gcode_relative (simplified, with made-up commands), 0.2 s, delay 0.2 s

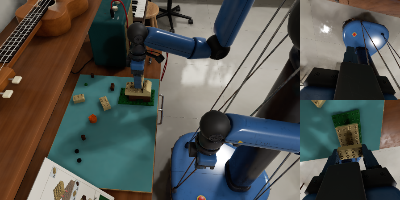R 425 -145 822, 0 0 -100, 0 -100 0, 62. L 190 214 807, 0 0 -100, 1 -100 0, 0. Base. Camera 331 558 1510, 4 -65 -76, -100 -8 1

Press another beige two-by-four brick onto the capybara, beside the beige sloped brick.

T1 G91 G1 X-0.6 Y-1.1 Z-8.1 A0.0 B0.0 C0.0 S51.3
T2 G91 G1 X0.0 Y0.0 Z0.0 A0.0 B0.0 C0.0 S0.5
